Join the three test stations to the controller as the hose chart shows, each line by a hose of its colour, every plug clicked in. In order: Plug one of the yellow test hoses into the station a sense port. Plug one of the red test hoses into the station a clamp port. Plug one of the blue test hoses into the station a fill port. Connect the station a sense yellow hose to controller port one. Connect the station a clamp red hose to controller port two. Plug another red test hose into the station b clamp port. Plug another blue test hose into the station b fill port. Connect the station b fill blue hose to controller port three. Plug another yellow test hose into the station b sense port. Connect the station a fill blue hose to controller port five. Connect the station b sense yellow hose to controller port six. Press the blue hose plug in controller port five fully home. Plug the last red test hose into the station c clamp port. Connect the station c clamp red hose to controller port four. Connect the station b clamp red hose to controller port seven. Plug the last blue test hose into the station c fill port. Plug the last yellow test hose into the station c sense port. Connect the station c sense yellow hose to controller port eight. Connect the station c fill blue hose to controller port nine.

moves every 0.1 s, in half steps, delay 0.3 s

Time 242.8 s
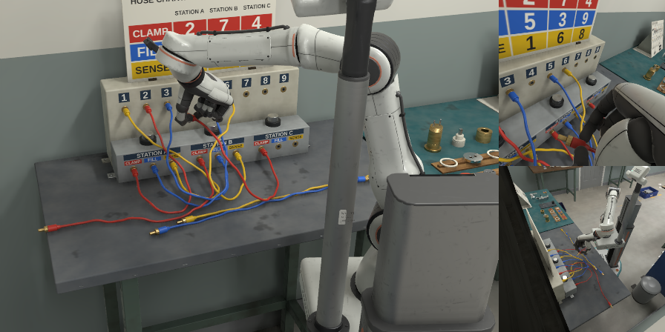C529 R469677626474594522573504568000t524552654i526582656m509564589r486561579l469560571e561607545

R500550591501538502500
R496544583501530502500
R492532573503520500500
R491518556503510500500
R492508536
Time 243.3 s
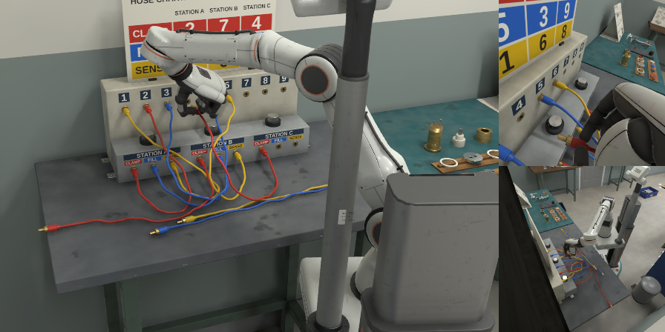C529 R469685651483594529592505538000t524552654i526582656m509564589r486561579l469560571e542618560

R496502520
R498498507
Rt503515493i502486493
Rt503510495i502490495
Rt502507497i501494497m500501499
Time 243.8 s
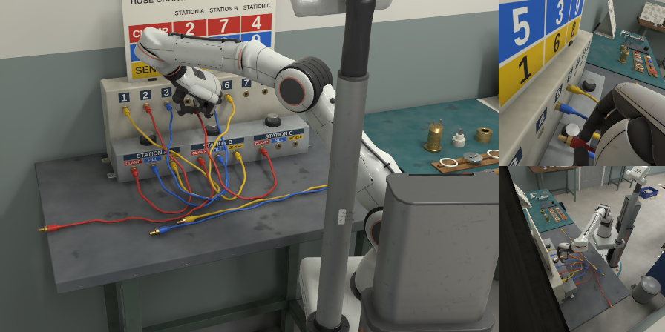C529 R467690663485594531595504532000t524552654i526582656m509564589r486561579l469560571e533628570

hold
hold
R500496494m500499501
hold
R502496496
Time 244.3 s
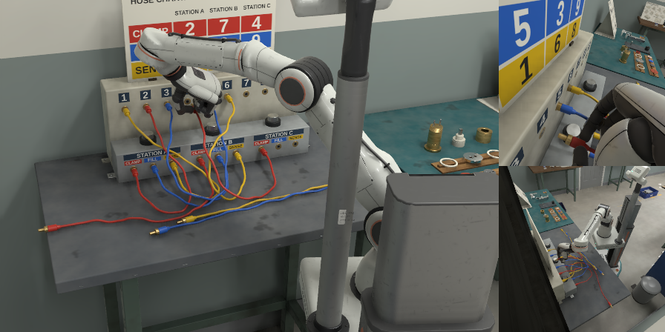C529 R467690663485594531595504532000t525552654i526582656m509565588r486561579l469560571e533628570

hold
hold
R498498510497498500500
R492498521494494500500
R490498522496494498500
R493498517t502509496i502491496
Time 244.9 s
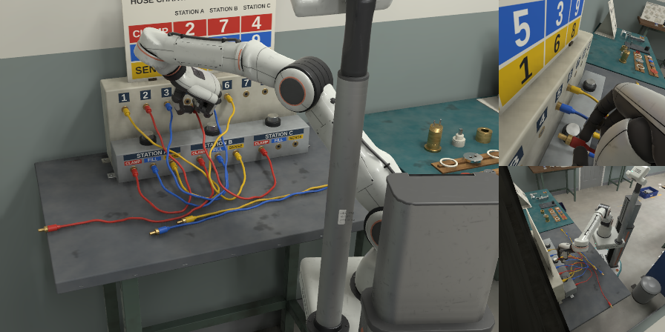C529 R467689662485594531594504533000t525552654i526582656m509564589r486561579l469560571e533628570

R496498511500500500500t501508496i501492496
R499496511t501507497i501493497
R498498510
R498498507
R500498503
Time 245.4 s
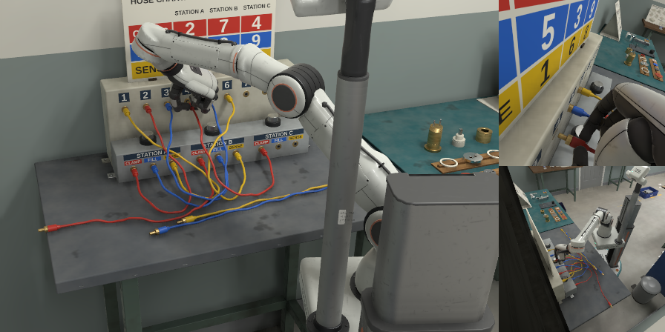C529 R464689667485595528594504535000t525552654i526582656m509564589r486561579l469560571e529634574

hold
hold
R500498506t502509497i502491496
R495498512
R492498518t502510496i502489495
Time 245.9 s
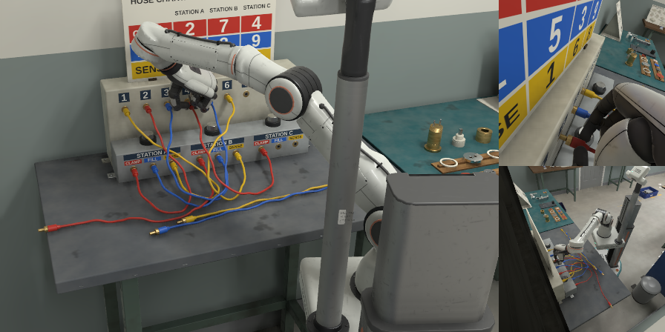C529 R463689669485595528594504535000t525552654i526582656m509564589r486561579l469560571e528636575

R489496521t502512494i502488493l501499501
R490498519t503514493i503486492
R490500516t504516492i503483491
Rt505518491i504481489
Rt504519489i505479488
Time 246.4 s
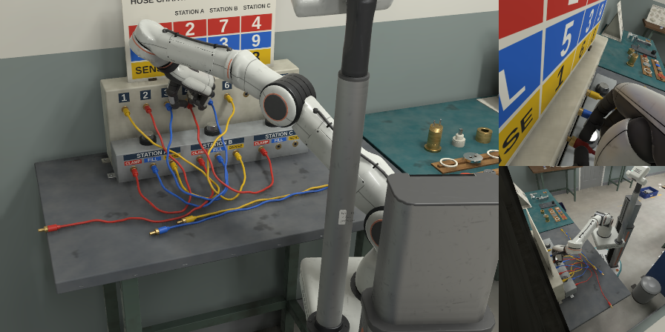C529 R461689672485595528594504535000t524553654i526583656m509564589r486561579l469559572e525641578

Ri504479488
hold
hold
hold
R503496500500498500500
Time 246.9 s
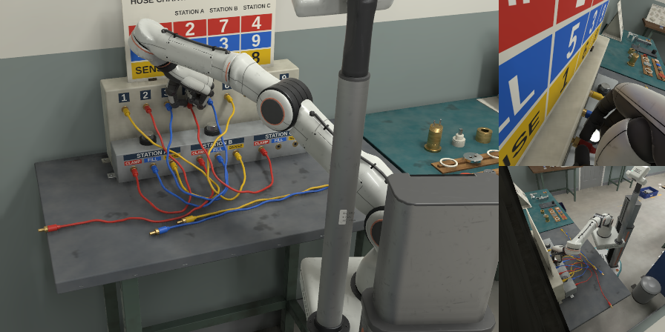C529 R461689673485595528594505534000t523555654i526584656m509564589r486561579l469559572e524644579

R506494495t503513493i502484492
R506494495t500505498i500494498
R503496495500500500500t499500500i499501500
Rt500499499i500502500
Rt500498499i500502500
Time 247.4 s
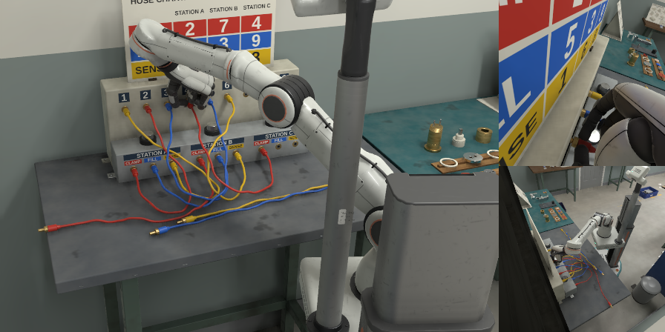C529 R461689673485595528594505534000t524554654i527583656m509564589r486561579l469559572e525642579

R503498497t500497500i500502500
Rt500496500i500504500
hold
Rt500497500i500501500m500499503r500499502l500499502
Rt500497501i500499500
R503498497t500497501r500499502
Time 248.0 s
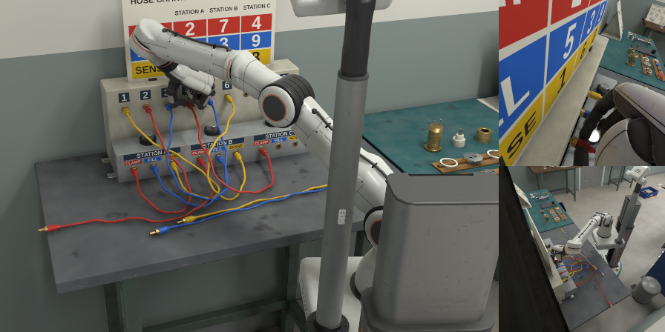C529 R461689673485595528594505534003t524551654i526587657m509564589r486561579l469559572e525642579

R508500488t500497501m500500501l501500501
R514502480503500500500
R517502474506500500500t499498500
R516502476t499500500m500500502r500500501l501499501
R511500482503500500500t500501500i499500500m500499506r500498504l500499502
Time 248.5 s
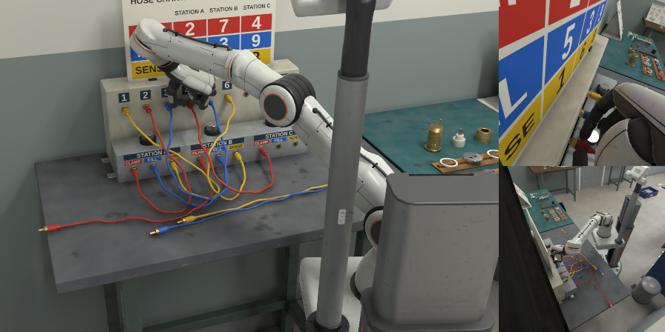C529 R462689672485595528594505534006t525548654i527588657m509563592r486560582l469558574e526640578

Rt501500500m500500508r500496505
Ri499500500m500500508r500496505l501498507
Rt500502500i499497500m500500508r500500508l501498509
Rt500504500i500495500r500501507l501499507
Ri500495500
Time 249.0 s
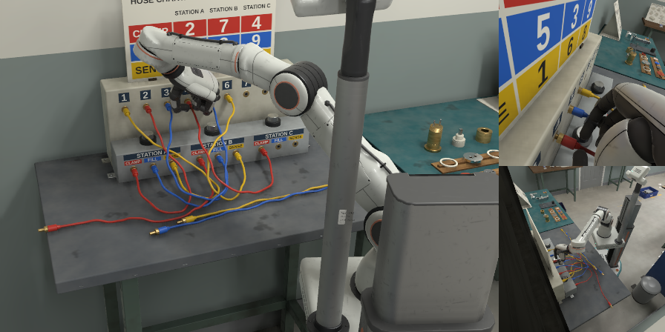C529 R465690668484594531594504535007t524547654i526588657m509562598r486558585l469557576e530632573

Rt500503501i501495500
Rt500502501i501495500
Rt500503500i501495500
Rt500504500i500495500
Rt500499500i500495500
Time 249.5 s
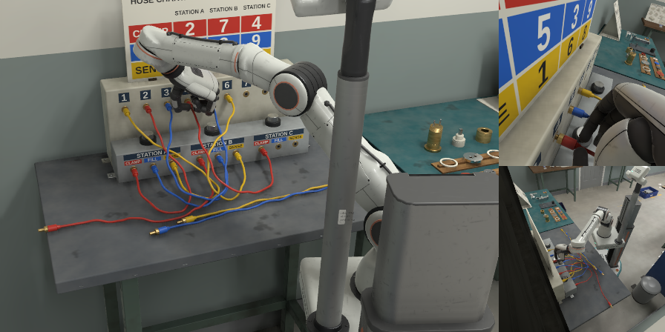C529 R465690668484594531594504534000t524550654i526582657m509562605r486557594l470555585e530632573

Ri500498500
Rt501504498i501495497m499500498r500500499l500500499
R500500500t501506498m500500496r500501496l501501497
R497498508m500499495r500500496l501500496
R493498514500498500500m500500496r500500496l501501496
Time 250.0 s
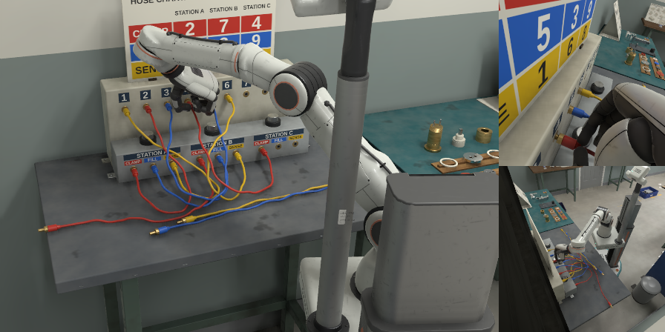C529 R465690668484594531594504534000t524551655i526576658m509562606r486557594l470555585e530632573

R492498521m500500497r500501497
R490498525
R492498521t503504499l500500499
Ri502492497m500500499
Rt504505498
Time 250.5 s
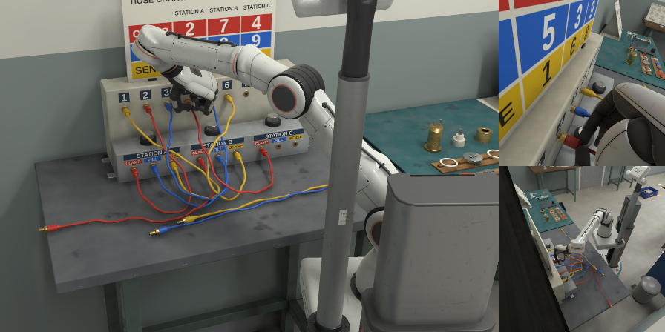C529 R464690669484594531594505535000t522554654i526578657m509562600r486557588l470557580e529635574

Rt504506498i502491496r500500499
R499500511i501490496m500500499
R507500502t504507497i502489495l500500499
R513500491
R512500492t503509496m500500499r499501499
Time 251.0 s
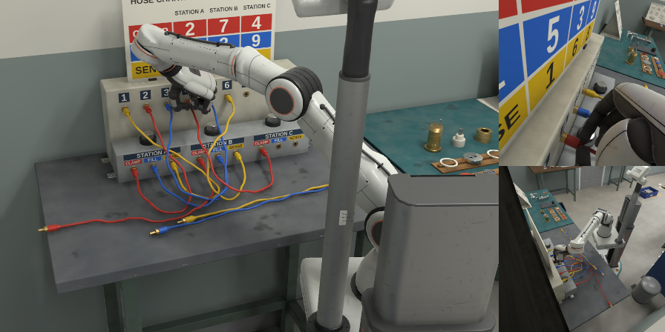C529 R463690670484594531594505534000t522554654i526579657m509562598r486558587l470557579e528636575

Ri501490494m500501498r499501498l501501499
R500498500t501510496i501490494m500501498l501501498
R498498504t502511495i502489494m500500498r500501498
R498498504
Rl500500499
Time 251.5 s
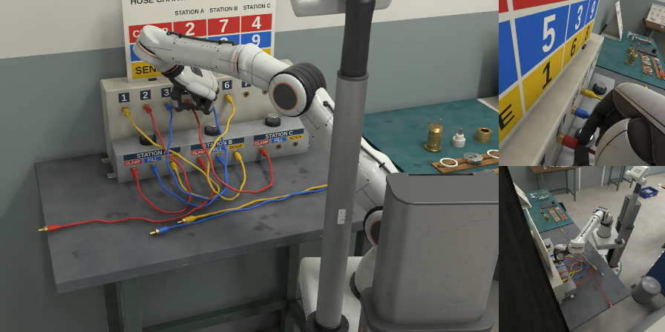C529 R464690669484594531594504535000t524554654i526576657m509563596r486559586l470557578e530633574

R501498502t502511495i502488493r500500499
R503498500
Rt502507496i502493495m499500502r500499502l501499502
Rt501498499i500503498m499500503r500498507l500500504
Rt501493501i499510500m500497507r500499506l500500505
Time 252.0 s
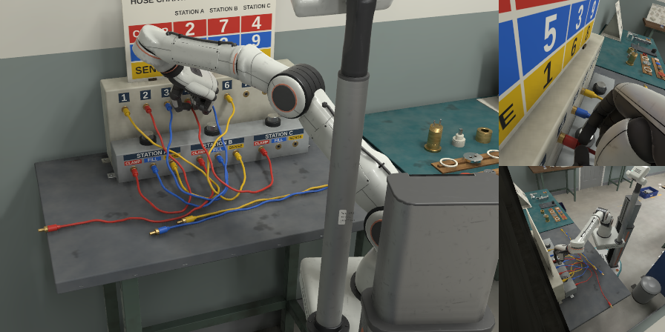C529 R464690669484594531594504535000t524554654i526576657m510562595r486559584l469558576e529634574

Rt500492501i498511500m500497506l500500504
R504496499t501493501m500499505r500500503
Rt500497500r500500503l500500502
Ri500500501m500501502r500500503l500499502
Ri500499500m500501502r500500502
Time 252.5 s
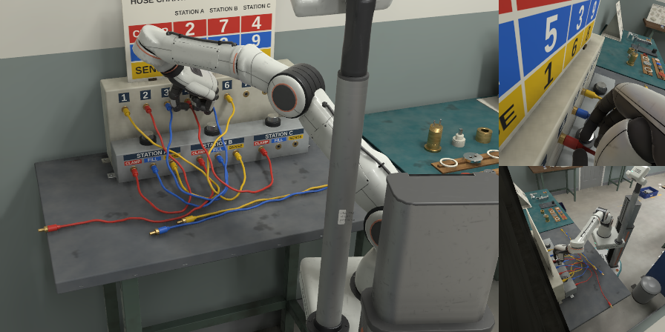C529 R464690670484594531594504535005t524547654i525587656m509559602r486558590l469557581e529634574

Rt500501500l501499501
Rm500502502l501499501
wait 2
R505488490
R508476479t500499500i500501500
R507466462501494502500
R501466446500488500500t500498500
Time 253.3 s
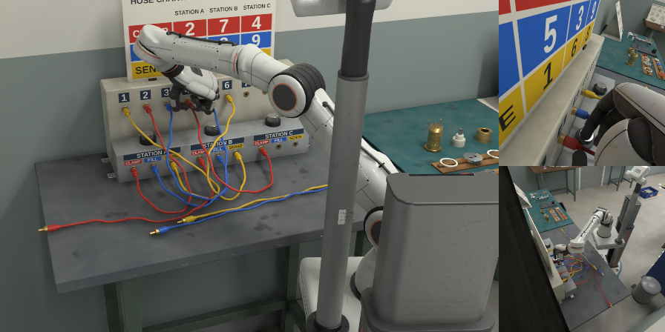C529 R464690670484594531594504535008t524546654i525588657m509562606r486557594l470555585e530633574

R485476428500480500500t500499500
R469490416499470498500t500499500i500501500
R462498408500466497500
R461498407502466499500t500499500
R459500408500464500500
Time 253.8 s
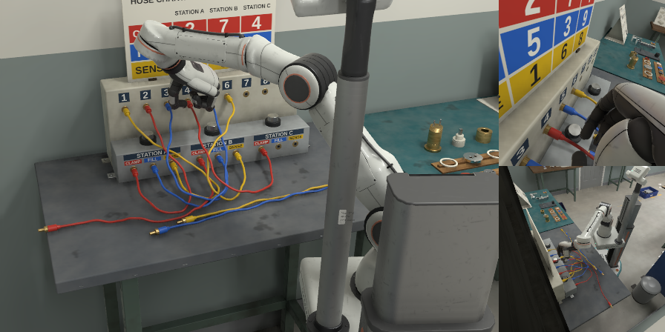C529 R463684658481594530590505543010t524544654i525589657m509562606r486557594l470555585e536624566

R458502412500464500500t500499500
R450510416500464500500
R441518421499464498500
R440524425497464500500
R440526428498466501500
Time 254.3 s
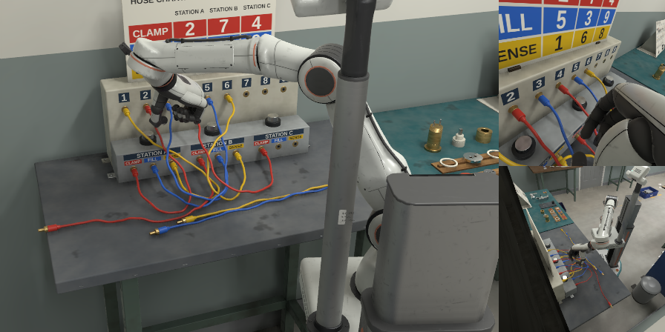C529 R451684634474594523571502570011t524543654i525590657m509562606r486557594l470555585e543615553

R440524428501464502500
R438524426501464502500
R440524428498464501500
R440524428498464501500
R437524428500464503500
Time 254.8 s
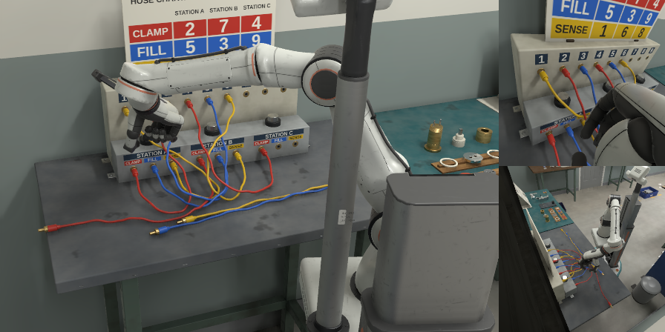C529 R434691612469594514544501590011t524543654i525590657m509562606r486557594l470555585e543614546

R438524429500464503500
R438530432501462502500
R437536441501464502500
R435550456500464503500
R434562470500464503500
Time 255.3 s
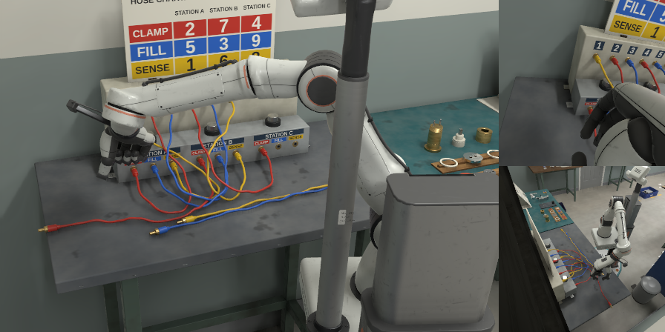C529 R417698592466594503512501599012t524543654i525590657m509562606r486557594l470555585e540616542

R436570479500464503500
R438570480500464503500
R450558485498470504500
R464540492500480506500
R482518497501490504500
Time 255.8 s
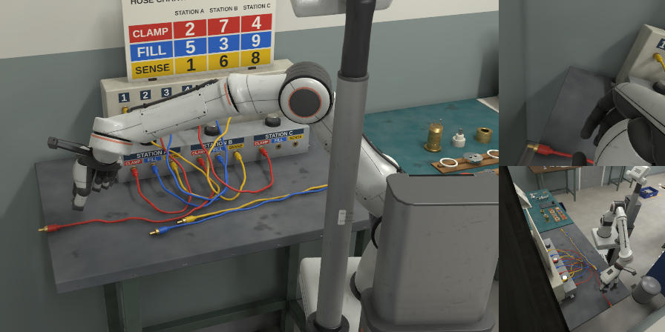C529 R399713579468594493478500598012t524543654i525590657m509562606r486557594l470555585e530622542

hold
hold
hold
hold
hold
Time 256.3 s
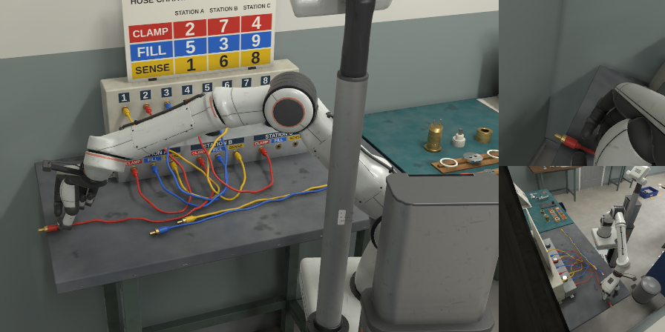C529 R391723576469594488462499593012t524543654i525590657m509562606r486557594l470555585e524627543

R501498504
hold
R503500503
hold
hold
hold
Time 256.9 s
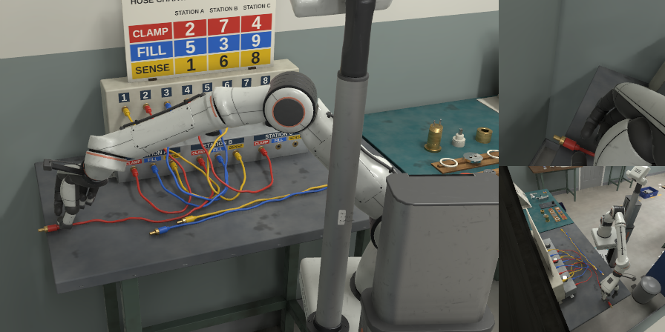C529 R391723576468594488462499593012t524543654i525590657m509562606r486557594l470555585e524627543

R491506508t500502500i500498499m500500499
R482518513t500504499i500496498m500500497r500500498l501500498
R482528513t500501500i500499500m500499500r500500499l501500500
R485526510t501504499i501496499m500500498r500500498l500500498
R491522505t500500501i500500501m500500502r500500501l500500501
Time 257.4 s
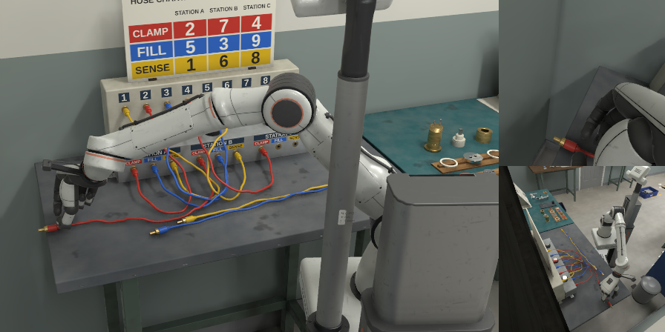C529 R389724578468594488462499593010t524544654i525589656m509562605r486557594l470555585e524628544

R498518501t500502500i500498500m499500500r499500500
R502514499t501507497i501493497m500500497r500501497l500501498
R504510499t500499500i499500500m500500501r500500501l500500501
R504510499t500504499i500496499m500500499r500500499l501500499
R502510499t500505499i501495499m500500496r500500496l501501496
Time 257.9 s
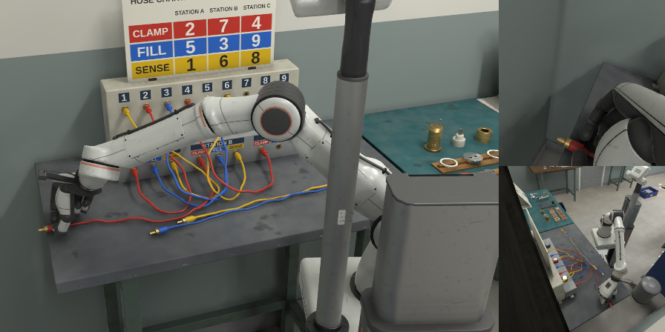C529 R386731579468594488462499593005t525547654i525586656m509562605r486557593l470555584e519633545

R500506500t500507497i501493497m500500495r500500496l501501496
Rt501505498i501495498m500500495r500500496l501501496
Rt501507498i501493498m500500496r500501496l501501497
Rt501512496i502488495m500500496l500501497
Rt502515494i503486493m500500496r500501496l500501497
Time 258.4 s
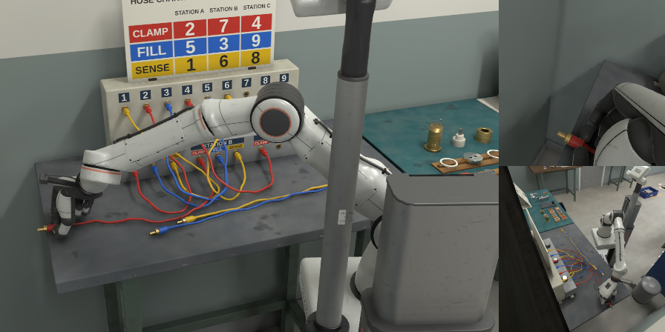C529 R387733579468594488462499593000t525551653i526582655m509561599r486557589l470557580e518633545

Rt502516494i503485493m500500496r499501496l500501497
Rm500501496r499501496l500501497
Rm500501497l500501497
Ri502485492m500502498r500502498
hold
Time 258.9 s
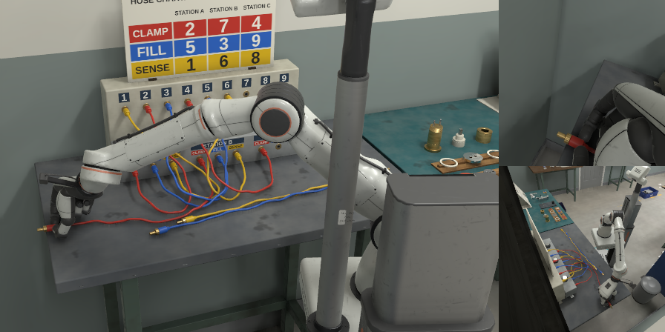C529 R387732579468594488462499593000t525552653i527582655m509562592r486559582l470558574e518633545

R503500500
R503492500
R503480500
R504462499
R516440494497502500500
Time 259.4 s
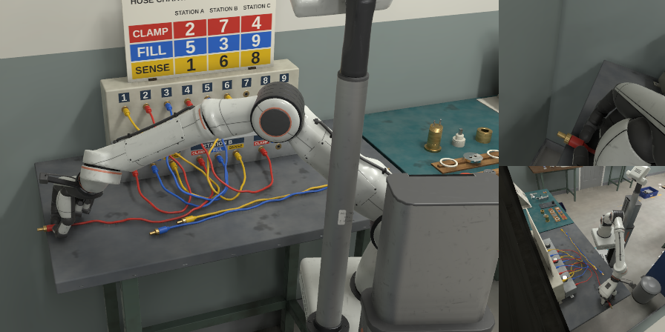C529 R387732579468594488462499593000t525552654i526581655m509564590r486560580l469559572e518633545

R529424491496506498500
R546412486496512498500
R559410483495516497500
R566410482493516495500
R568414483490518495500
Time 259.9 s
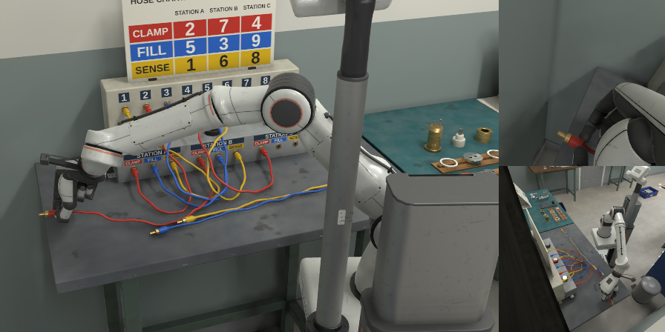C529 R391719578468594487466501594000t525552654i526581656m509564590r486560580l469559572e524628544

R576420492488522495500
R583428504488528495500
R590436512485532495500
R594438516483534496500
R595440518483534496500
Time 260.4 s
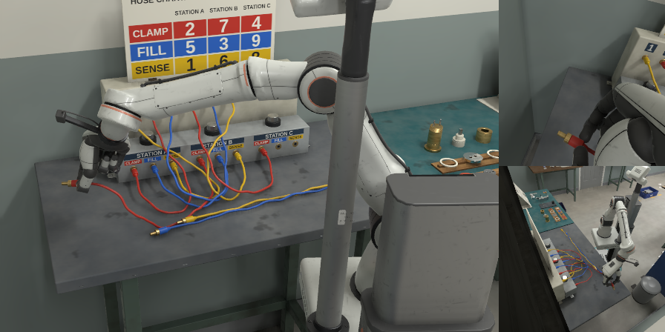C529 R409696575466593486484509598000t525552654i526581656m509564590r486560580l469559572e540615541

R597440519485534498500
R595440518485534498500
R597440516485536498500
R597440516484534500500
R597442519484534500500
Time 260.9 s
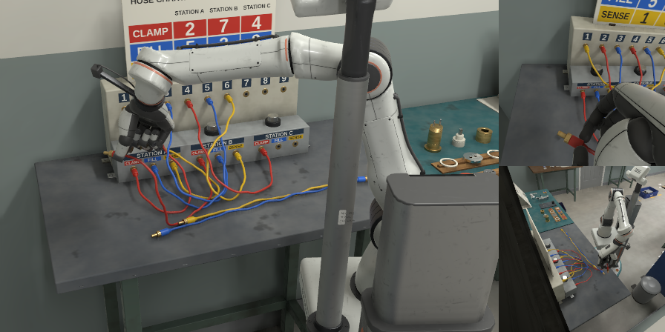C529 R434679579461591485515523596000t525552654i526581656m509564590r486560580l469559572e558607540

R597448526484534500500
R594460535486534502500
R590480551487532503500
R586500565490530504500
R590508575490530504500
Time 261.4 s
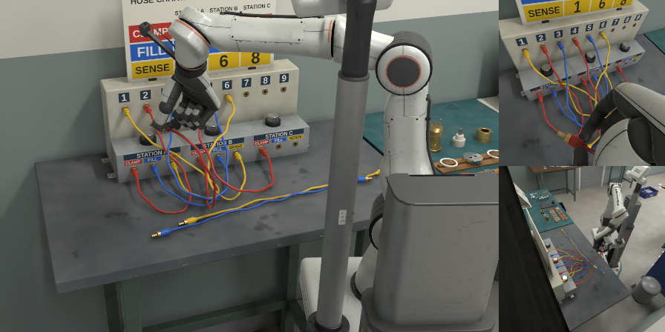C529 R458664585453587485543537582000t525552654i526581656m509564590r486560580l469559572e576604538

R589508574488530505500
R588508577490532506500t502516492m500500499r500501499
R586508574492530507500
R589508574494530505500
R589508574492532507500
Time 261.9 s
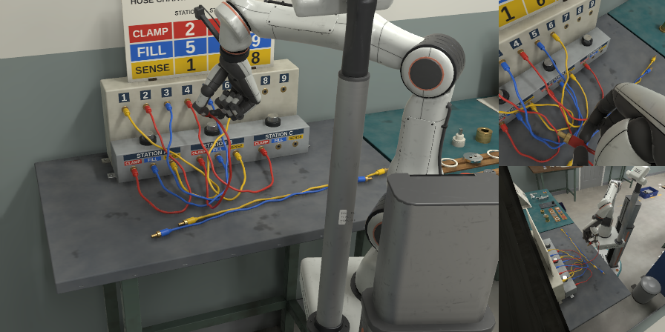C529 R481664603444582490561549563000t525552654i526581656m509564590r486560580l469559572e588603534

R587508572494532508500
R584510572495530507500
R570516577497526505500
R548526583497520505500
R527538591498514504500
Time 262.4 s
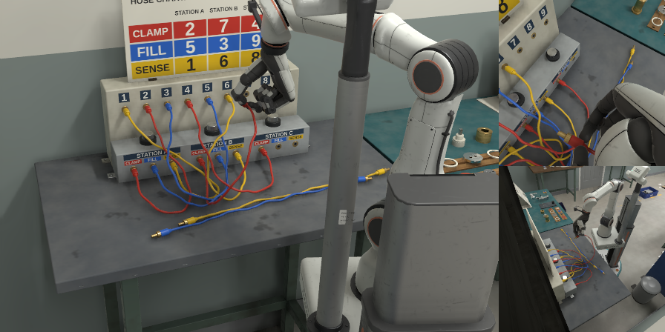C529 R503666623436577501571559540000t525552654i526581656m509564589r486561579l469559572e591604528

R509546596501510502500
R501552598503508500500
R498552598501508502500
R496550596501508502500
R495546592501506502500
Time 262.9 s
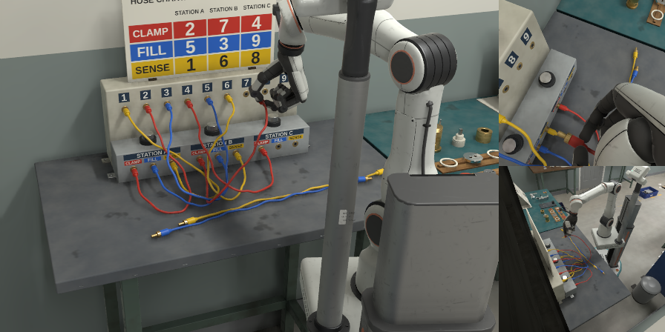C529 R511676647433574508573563528000t525552654i526581656m509564589r486561579l469559572e584603537

R493536580
R490526567503504500500
R488512547504504502500
R489506530
R495500512
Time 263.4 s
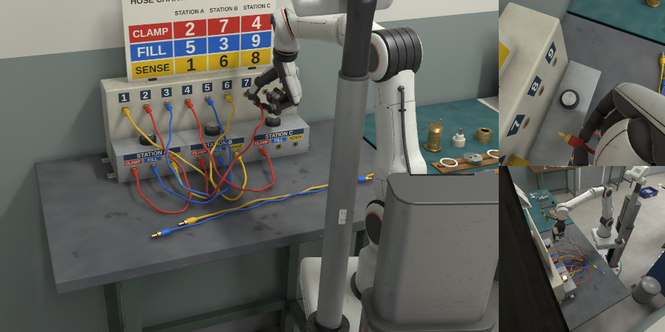C529 R510688672433573510573564524000t525552654i526581656m509564589r486561579l469559572e574607558

hold
hold
hold
hold
hold
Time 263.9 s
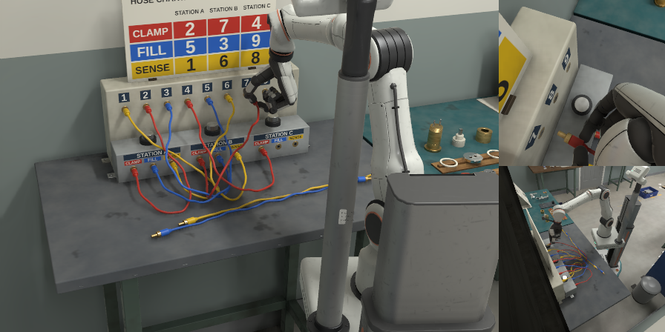C529 R508689678433573512573564524000t525552654i526581656m509564589r486561579l469559572e571609565

R503496497
R502496496
hold
R503498497
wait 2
R498496507504490502500
R493496517511480504500
R493498519510482502500
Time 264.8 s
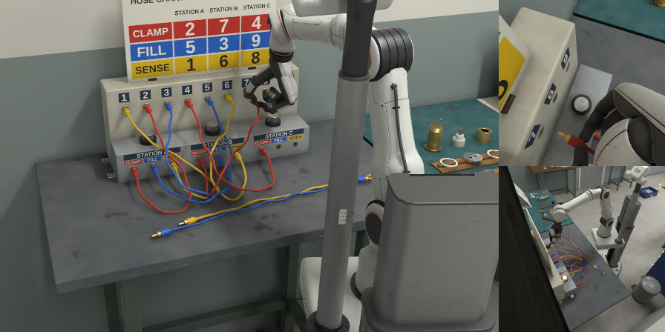C529 R508689677433573512573564524000t525552654i526581656m509564589r486561579l469559572e571609564

R495498515505490503500
R495498512
R496498511
R498496510
R498496507
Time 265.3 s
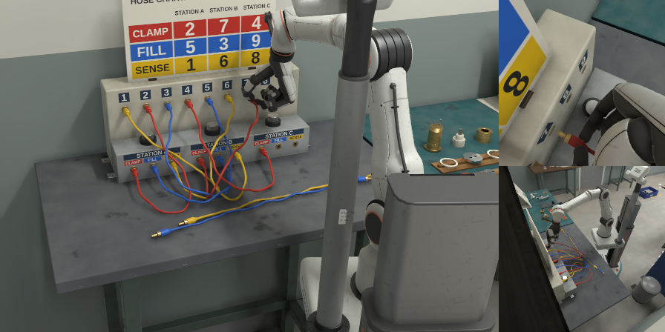C529 R506689681430571508568563536000t525552654i526581656m509564589r486561579l469559572e571610566

R500498503
hold
hold
R498496504495508497500
R495494512490514495500t502517491i503484492
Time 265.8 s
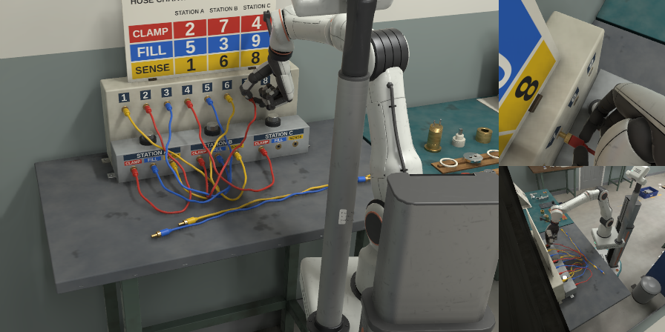C529 R504689684430571508568564536000t525552654i526581656m509564589r486561579l469559572e570611568

R490496516492512497500t503518491i503483492
R489496521
R490494519
R490492519
R490494516
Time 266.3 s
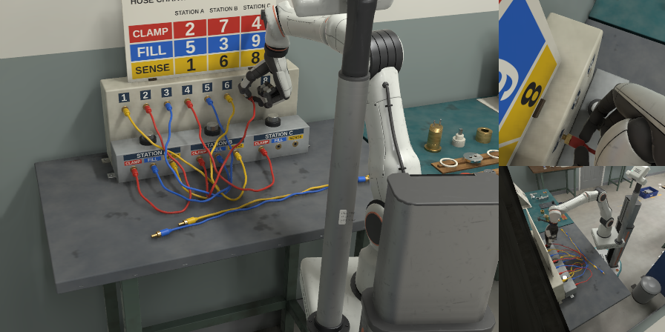C529 R503689685432573509572564528000t524552653i526582656m509564589r486561579l469559572e567613572

R492496512t505517492i504482490
hold
hold
hold
R500498500
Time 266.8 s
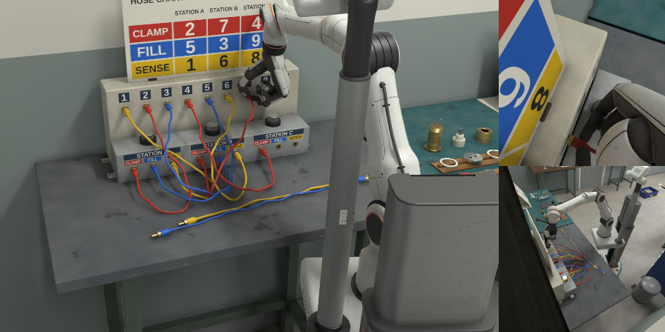C529 R503688687432573510572564527000t522553653i526582656m509564589r486561579l469559572e566614574

R508500491
R506500489500498500500
R505498493
R500498500
R497496508
